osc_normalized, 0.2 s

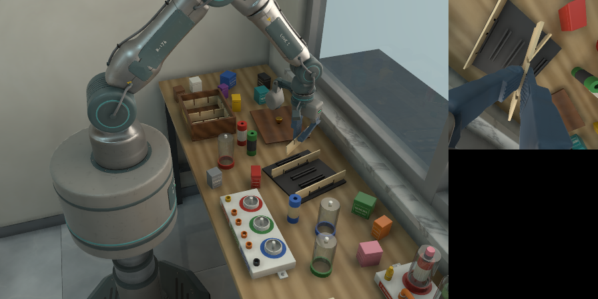R 573 94 151, 0 -1 -100, -72 69 -1, 3. Base. Camera 249 -1014 1000, 6 78 -62, 100 -9 -1

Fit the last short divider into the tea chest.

[-0.167, 0.235, -0.001, 0.003, 0.001, 0.387, 1.00, 0.000, 0.000, 0.000]
